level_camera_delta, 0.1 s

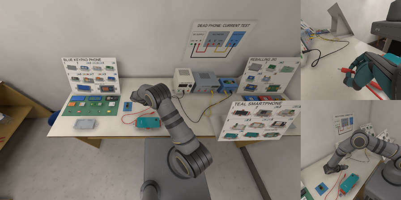R 72 692 441, 51 69 51, 64 8 -76, 2, tips 14 26 90, 16 45 92, 5 37 53. Base. Camera 736, 0 82 57, 100 0 0

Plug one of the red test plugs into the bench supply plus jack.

R562495511503477508498t502517490i504482486m500500500 B500500500
